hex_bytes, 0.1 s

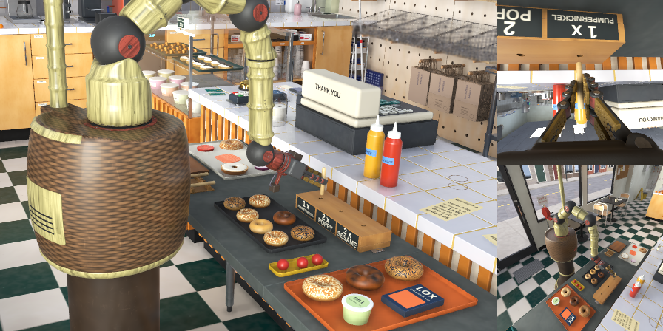R 257 717 1960, 72 47 51, -57 0 82, 11. Base. Camera 1674, 1 33 95, 100 -4 0

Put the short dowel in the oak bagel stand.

842814827800800800FF6800800800
